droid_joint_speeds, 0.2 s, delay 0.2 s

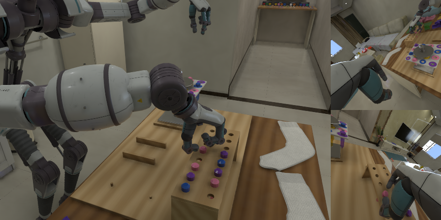R joints 101 36 -66 71 85 -60 -21, 925 -162 137, 1 2 -100, 65 76 2, 17, tips 24 32 133, 26 84 135, 9 54 93. L joints 84 78 -32 105 90 -77 -2, 672 482 346, 1 0 -100, -91 42 -1, 17, tips 22 -32 153, 23 -85 155, 9 -54 93. Torso joints 411. Base. Camera 1095 -751 571, -39 80 -45, 90 44 -1

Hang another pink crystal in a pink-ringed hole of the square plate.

[0.00, 0.00, 0.00, 0.00, 0.00, 0.00, 0.00, 0.87, 0.000, 0.005, 0.000, 0.000, -0.006, 0.000, 0.000, 0.000, 0.000, 0.00, 0.00, 0.00, 0.00, 0.00, 0.00, 0.00, 0.86, 0.000, 0.000, 0.000, 0.000, 0.000, 0.000, 0.000, 0.000, 0.000, 0.000, 0.000, 0.000, 0.00]
